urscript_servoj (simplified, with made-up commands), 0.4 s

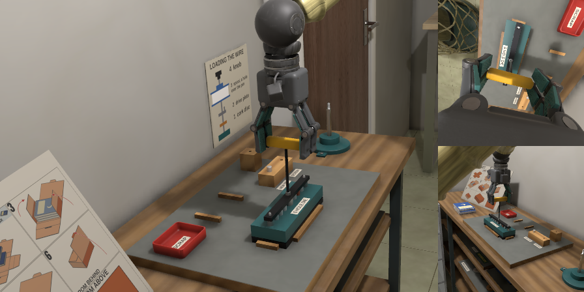R joints 140 28 58 117 -52 -70 -17, 582 -19 184, 1 0 -100, 100 -7 1, 79. Torso joints 520. Base. Camera 191 883 568, 48 -80 -36, -87 -48 -10
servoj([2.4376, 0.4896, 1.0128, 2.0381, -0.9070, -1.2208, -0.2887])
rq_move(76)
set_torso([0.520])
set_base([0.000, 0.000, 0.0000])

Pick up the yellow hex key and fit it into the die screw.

servoj([2.3101, 0.5474, 1.1566, 2.0387, -0.9989, -1.3269, -1.0370])
rq_move(98)
set_base([0.000, 0.000, 0.0002])
